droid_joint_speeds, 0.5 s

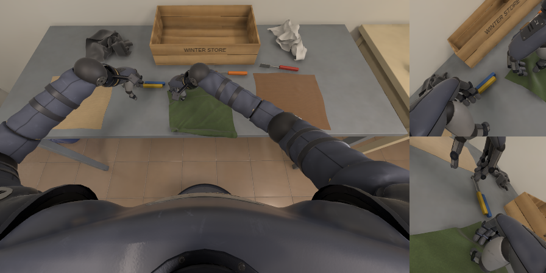R joints 47 4 -61 73 39 -56 4, 563 114 13, 2 3 -100, 62 78 4, 14, tips 15 36 122, 21 64 124, 4 65 124, -12 62 121, -28 64 109. L joints 32 54 -40 110 41 -66 34, 540 272 84, 1 0 -100, -99 15 0, 47, tips 15 -16 124, 21 -78 125, 4 -78 125, -12 -78 122, -28 -81 110. Torso joints 710. Base. Head 0 66. Camera 109 0 598, 41 0 -91, 0 -100 0

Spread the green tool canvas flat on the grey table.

[0.07, -0.06, -0.01, -0.09, 0.04, -0.14, -0.01, 0.80, 0.000, -0.007, 0.002, 0.000, 0.001, 0.002, 0.000, -0.001, 0.002, 0.000, 0.002, 0.000, 0.000, 0.002, 0.000, 0.00, 0.00, 0.00, 0.00, 0.00, 0.00, 0.00, 0.51, 0.000, 0.000, 0.000, 0.000, 0.000, 0.000, 0.000, 0.000, 0.000, 0.000, 0.000, 0.000, 0.000, 0.000, 0.000, 0.000, 0.000, 0.000, 0.000, 0.00, 0.00]
